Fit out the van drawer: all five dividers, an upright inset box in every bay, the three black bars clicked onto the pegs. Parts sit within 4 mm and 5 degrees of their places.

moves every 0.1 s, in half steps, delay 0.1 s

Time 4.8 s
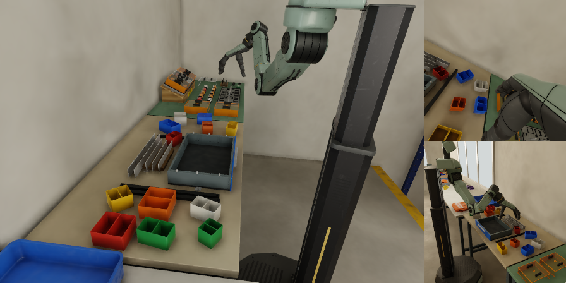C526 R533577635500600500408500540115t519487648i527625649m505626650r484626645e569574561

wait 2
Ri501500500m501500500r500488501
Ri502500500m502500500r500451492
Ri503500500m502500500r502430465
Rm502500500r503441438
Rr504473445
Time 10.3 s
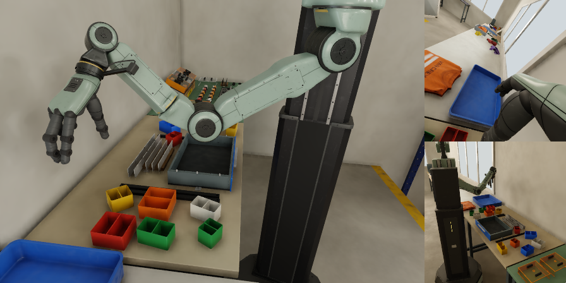C526 R428577399500600500464500407115t519487647i530625649m508626650r487548580e500574438

R499500503 B500500510
B500500506
hold
hold
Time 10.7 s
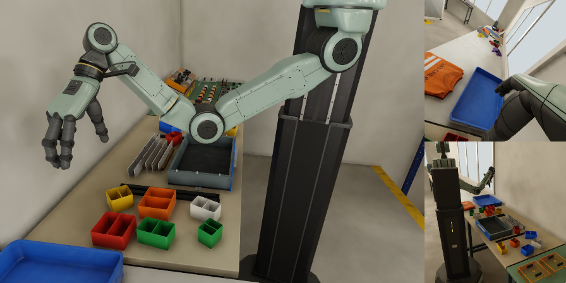C526 R430577395500600500466500406115t519487647i530625649m508626650r487548580e501574435

hold
R499508522500506500500t500503501i500494501m500497500
R499518545499512498500t500506501i500491501m500493500
R497530569499518498500t500509501i500489500m500490500
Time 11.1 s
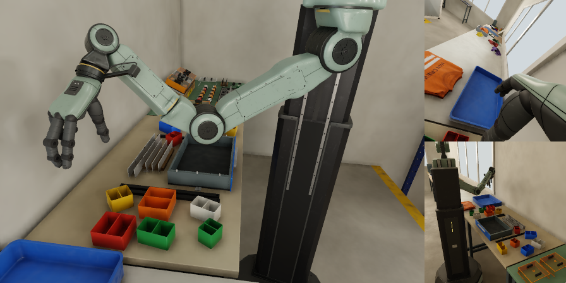C526 R430578398500600500463500407115t520488648i530621650m508624650r487548580e501575436

R497536586499522498500t500510500i500490500m500490500
R497542599499526496500t500510500i500490500m500490500
R495544604499528496500t500511500i500490500m500490500
R496544608499528496500t500511500i500489500m500489500
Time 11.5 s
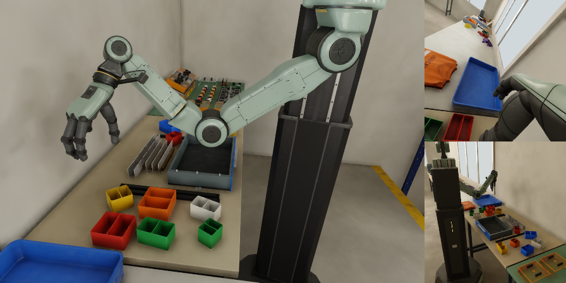C526 R429586417502600499447500415089t520501649i530607650m508611650r487548580e505582446

R496544608499528498500t500511500i500489500m500489500
R496546608499530498500t500511500i500489500m500489500
R496546608499530496500t500510500i500490500m500489500
R496544608499528498500t500510500i500490500m500489500
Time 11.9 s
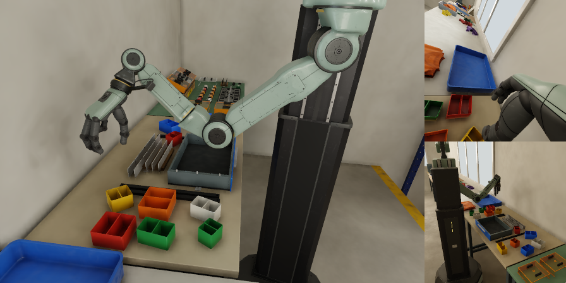C526 R428596441504600496430500429061t520515649i530593650m508597650r487548580e512589457

R496544608499528498500t500509500i500489500m500489500
R496546608497528499500t500509500i500489500m500489500
R496546608497530499500t500510500i500489500m500489500
R496546608499530498500t500510500i500494500m500489500
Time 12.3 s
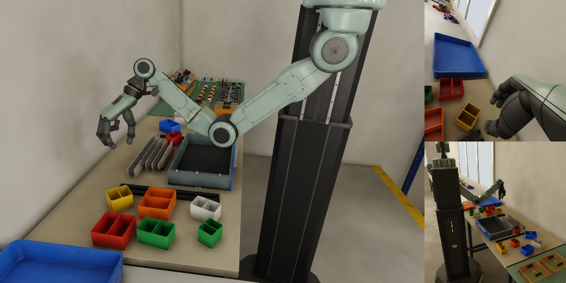C526 R427607465504600493416500446036t520526649i530580650m508583650r487548580e518593467

R496544606499528498500t500511500i500494500m500495500
R496544608498528501500t500504500m500495500
R496544608498530501500t500504500
R496544608497530499500t500503499i500498499m500498499
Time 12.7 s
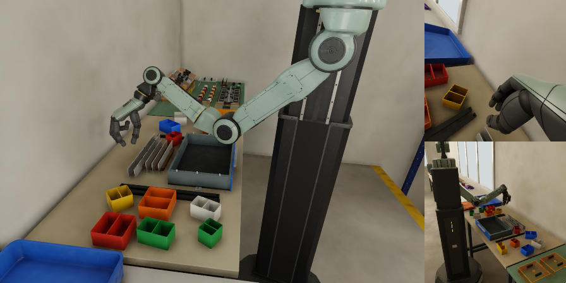C526 R426617489504599490406500466018t520536649i530573650m508574650r487548580e522594476

R496544608498528501500t501512497i499494498m500495498r500500497
R496546608500528500500t500502500i500501500m500499500r499500500
R496546606500528500500t500505499i500498500m500497500r500500499
R496548606498530501500t499496501i501503501m500502501r500500502
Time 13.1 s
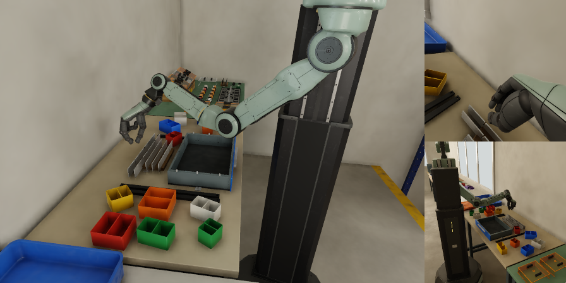C526 R425627513503599487401501487008t520543648i530570649m508571649r486548579e525592485

R496546601498528501500
R496538584501522502500r500500501
R496528561501516502500
R498518535501510502500
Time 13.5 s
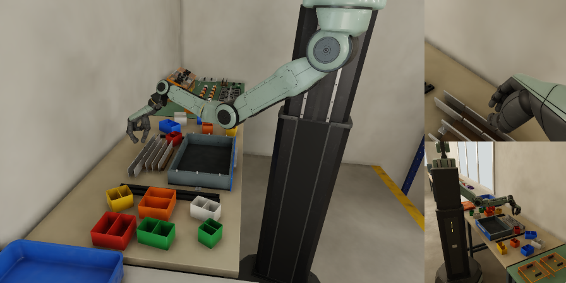C526 R425636533500599484400501506012t519540648i531572650m508572650r487548580e524587493

R498506518501506502500
R500502506
hold
R500500500
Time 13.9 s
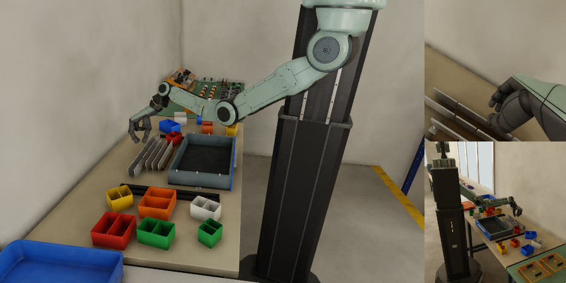C526 R425638537499599484400500510013t519540648i531572650m508572650r487548580e524585496

hold
hold
R499500498
hold
hold
R499500498
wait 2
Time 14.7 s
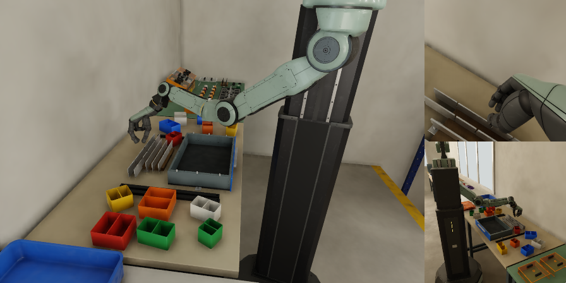C526 R424638537499599484400500509013t519540648i531572650m508572650r487548580e524585496

hold
R505528502500502500500
R510554503
R507556502
R501542502
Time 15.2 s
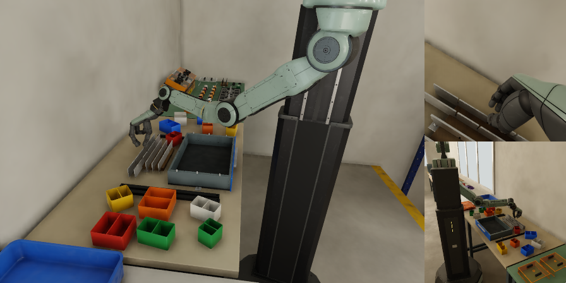C526 R425644537499599484401500510013t519540648i531572650m508572650r487548580e525586495

R500530500
R502520499
R502510499
hold
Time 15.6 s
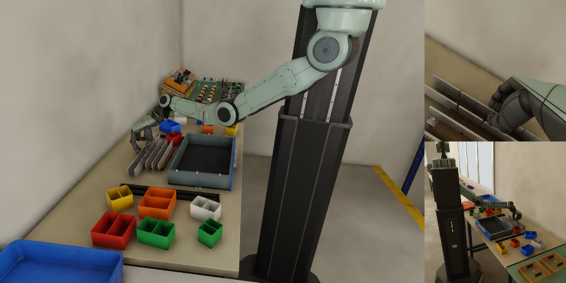C526 R426652537499599484401500510013t519540648i531572650m508572650r487548580e525585496

hold
hold
hold
hold
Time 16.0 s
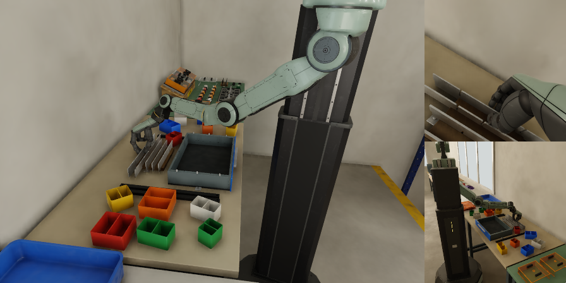C526 R426652537498599484401500510013t519540648i531572650m508572650r487548580e525586496

R501498502
hold
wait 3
Rt500503500i500496500m500497500
Rt500504500i500495500m500495500
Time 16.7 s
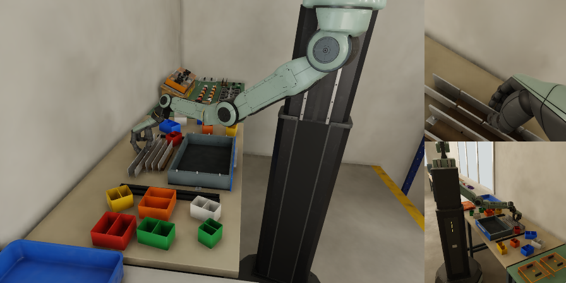C526 R426652537498599484401500510013t519540648i531572650m508572650r487548580e525585496

Ri500494500m500495500
Rt500503501i500494500m500495500
Rt500503501i500494500m500495500
Rt500504500m500495500
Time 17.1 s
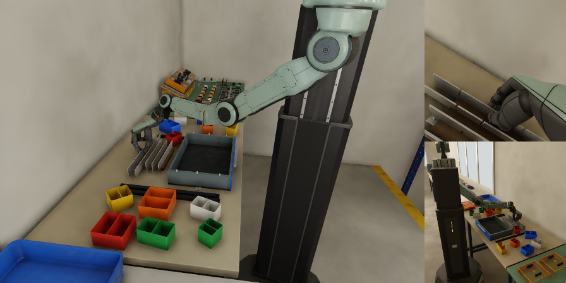C526 R426652537498599484401500510002t519544649i531565650m508566650r487548580e525585496

Rm500499499
R500496500t501510497i499495498m500498498r500500498
R499492498t502516494i498493496m500495496r500500496
R500484500t502517493i497492496m500494497
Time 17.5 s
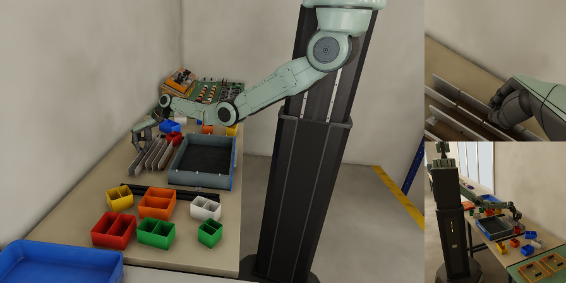C526 R426651537499599484401500510000t520546649i531563651m508564649r487548579e525585496

R500472500t502517494i497490496m499493497r500500496
R500458500r500500497
R500442500r500500497
R500430500r500501497
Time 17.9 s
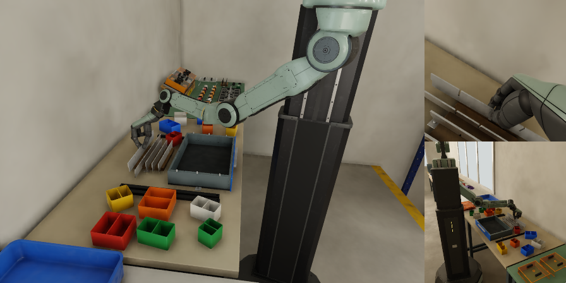C526 R426644537498599484401500510000t519547648i531563650m508563649r487548574e525586495

R500430500
R500442500r500501497
R500462500
R500482500r500501497
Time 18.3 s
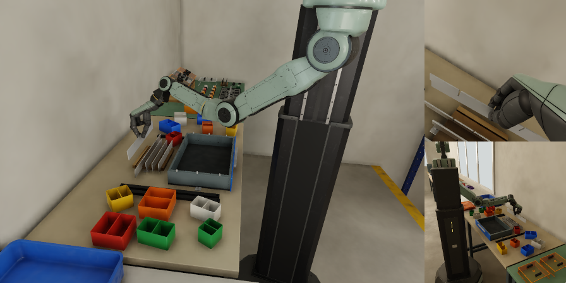C526 R426631537498599485401500510000t519547649i531562650m508563649r487550570e525586496

hold
hold
Rr500501499
R500492500e499494498
R500480500e501484497
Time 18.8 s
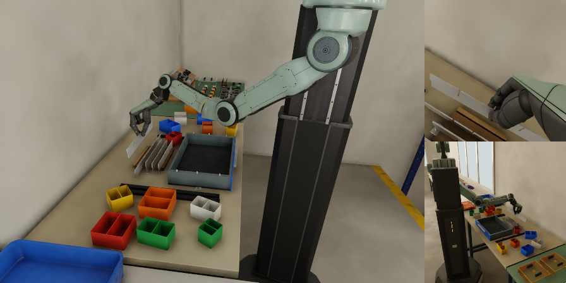C526 R426630537499599484401500510000t519547649i531563650m508563649r486551568e525585496

R500468500e501470497
R502458499e499462498
R502450499e499460498
R502454499e499462498
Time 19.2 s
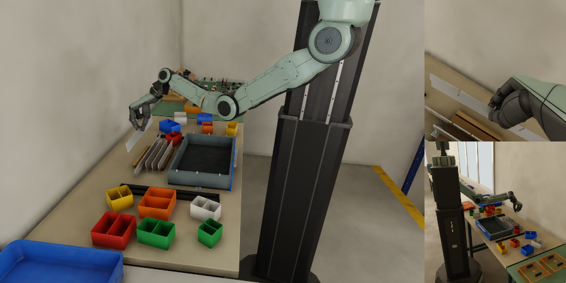C526 R425622537498599484401500510000t519547649i531562650m508563649r486551568e524579496

R500460500e499462498
R500462500e499462498
R500462500e499462498
R500462500e499462498
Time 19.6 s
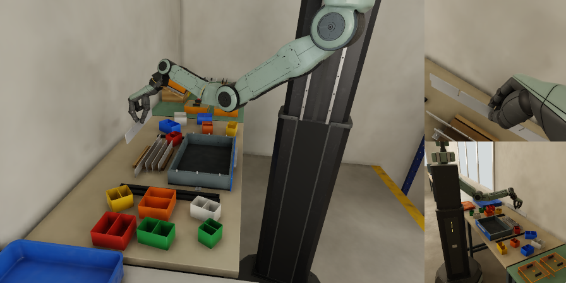C526 R425613537498599484401500510000t519547649i531562650m508563649r486551568e524571496

R502464499e499464498
R502464499e501464497
R500462500e501462497
R500458500e499460498
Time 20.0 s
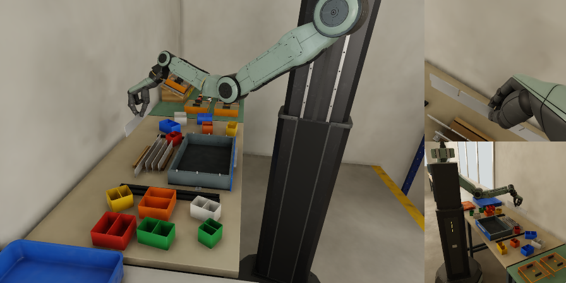C526 R426605537498599484401500510000t519547649i531562650m508563649r486551568e525563496

R500460500e499462498
R500464500e499464498
R500464500e499464498
R500462500e501464497
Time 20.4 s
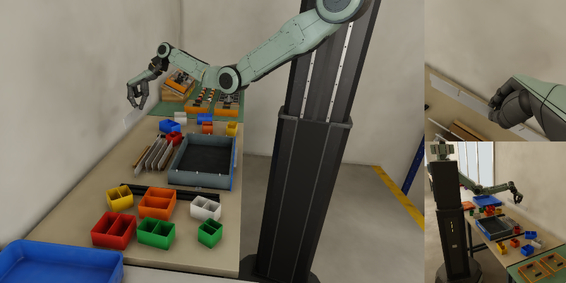C526 R425597537498599484401500510000t519547649i531562650m508563649r486551568e524554496

R502468499e501464497
R502482499e503470497
hold
hold
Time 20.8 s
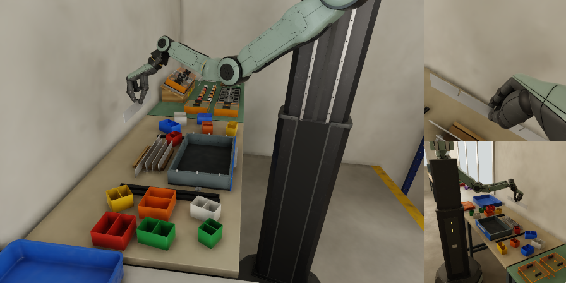C526 R426591537499599484401500510000t519547649i531562650m508563649r486551568e525547496

R500498500
hold
hold
R506500500502510499500
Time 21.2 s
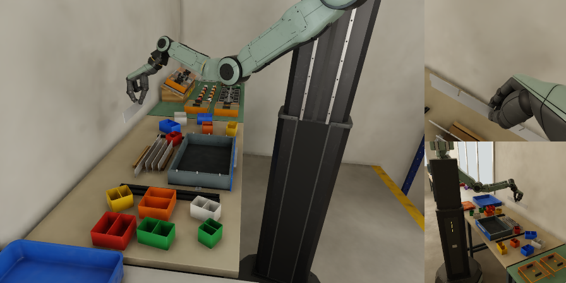C526 R425591537499599484401500510000t519547649i531562650m508563649r486551568e525547496

R510504499501522497500
R516508496499532496500
R520510497499540496500
R523512498499548496500
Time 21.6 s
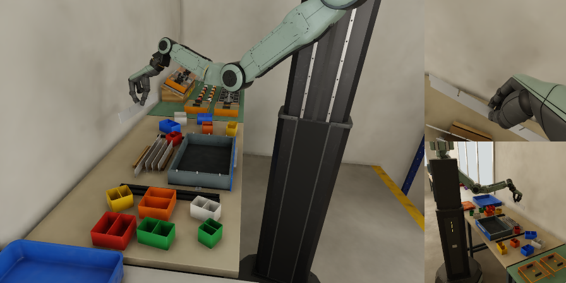C526 R428593537498599484404502529000t519547649i531562650m508563649r486551568e527551492

R525514498499550496500
R525516498499550496500
R526516497498552494500
R526516497496552495500
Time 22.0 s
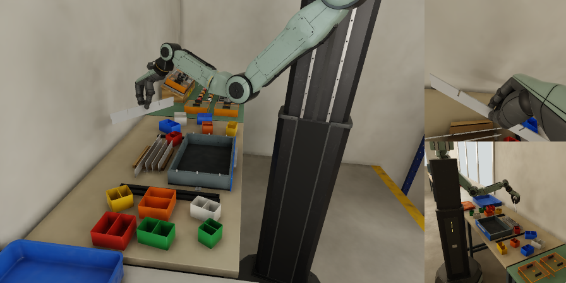C526 R433596537494599484422505563000t519547649i531562650m508563649r486551568e532559485

R526516497496550495500
R526516497497550497500
R528518496497552497500t502517494m500494498
R528518496496552495500
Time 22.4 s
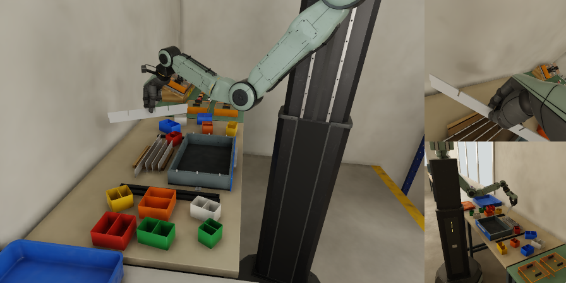C526 R439600536490598484453509588000t519547649i531562650m508563649r486551568e535564479

R528518496496550495500
R531518497495550498500
R530518496496550499500
R531518497496552499500
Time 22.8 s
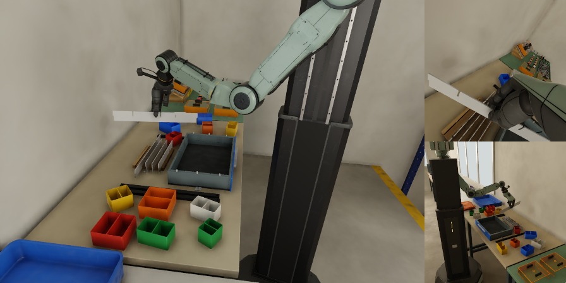C526 R446604535485598486490513599000t519547649i531562650m508564650r486551568e535565475

R533520497493552498500
R532520495494550500500
R532520495496550499500
R535522496496552499500
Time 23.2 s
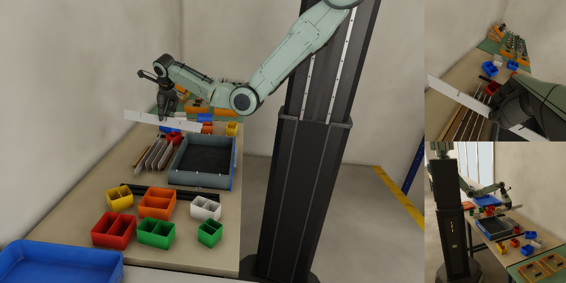C526 R452609535479597489528517594000t519547649i531562650m508564650r486551568e535566474

R537522495494552500500
R537524495494550502500
R538524495496550501500
R540524494496552501500
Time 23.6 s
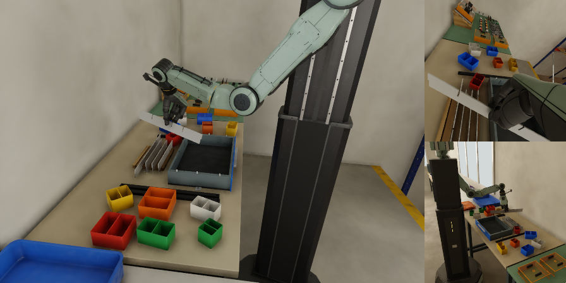C526 R460614534475597494562521576000t519547649i531562650m508564650r486551568e535566473

R540524494495552504500
R543528495495550504500
R545528495497550503500
R545528495498550505500
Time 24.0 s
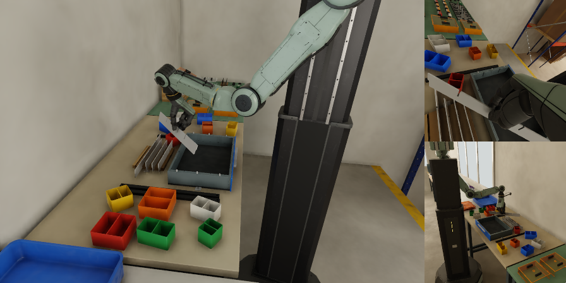C526 R469620533471596502586525545000t519547649i531562650m508564650r486551568e537566474

R547530494498550505500m499493496
R552532492499552503500
R552534492499550503500
R545532495499540504500
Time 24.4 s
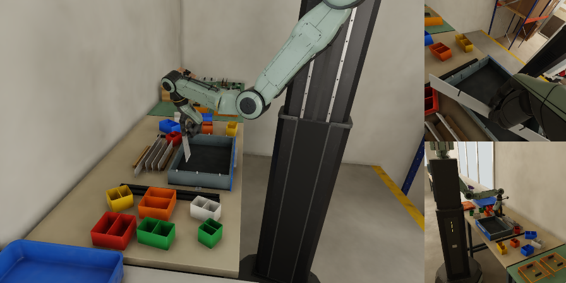C526 R480627532471595513596528509000t519547649i531562650m508563649r486551568e541569474

R537526495499530503500
R522516496499518503500
R512510498500510500500
R506506500
